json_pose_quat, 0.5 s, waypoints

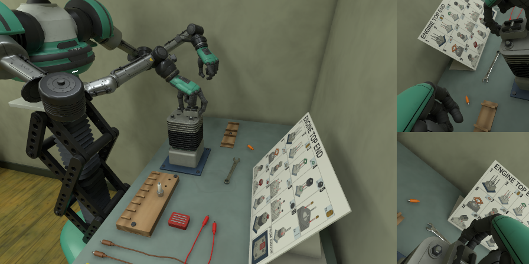R 500 69 234, 5 1 -100, 100 3 5, 53, tips 15 13 124, 23 80 125, 6 81 125, -10 42 56, -22 42 51. L 491 311 278, -1 2 -100, -77 64 2, 10, tips 18 -29 106, 17 -64 108, 7 -44 74, -10 -40 66, -22 -39 59. Base. Camera 747 -676 582, -25 83 -49, 96 28 -1
{"right": {"position": [0.500, 0.069, 0.234], "rotation": [0.013, 0.696, 0.717, 0.021], "gripper": 0.053, "thumb": [0.015, 0.013, 0.124], "index": [0.023, 0.080, 0.125], "middle": [0.006, 0.081, 0.125], "ring": [-0.010, 0.042, 0.056], "little": [-0.022, 0.042, 0.051]}, "left": {"position": [0.491, 0.311, 0.278], "rotation": [0.000, 0.424, -0.905, -0.010], "gripper": 0.010, "thumb": [0.018, -0.029, 0.106], "index": [0.017, -0.064, 0.108], "middle": [0.007, -0.044, 0.074], "ring": [-0.010, -0.040, 0.066], "little": [-0.022, -0.039, 0.059]}, "base": [0.000, 0.000, 0.000]}

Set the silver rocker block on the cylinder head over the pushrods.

{"right": {"position": [0.500, 0.069, 0.226], "gripper": 0.033, "thumb": [0.016, 0.032, 0.121], "index": [0.023, 0.070, 0.124], "middle": [0.006, 0.071, 0.123], "little": [-0.021, 0.040, 0.053]}, "left": {"position": [0.491, 0.311, 0.277], "middle": [0.006, -0.044, 0.074], "little": [-0.021, -0.039, 0.059]}, "base": [0.000, 0.000, 0.001]}
